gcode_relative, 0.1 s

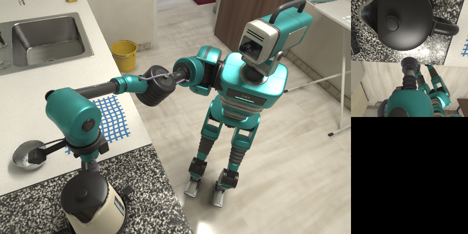R 577 -314 287, 7 -1 -100, -49 -87 -2, 40. Camera 755 -68 799, -61 -18 -77, -35 94 6

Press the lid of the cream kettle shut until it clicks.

G91 G1 X6.2 Y4.5 Z-8.9 A-0.3 B-0.8 C-0.2 S40.0
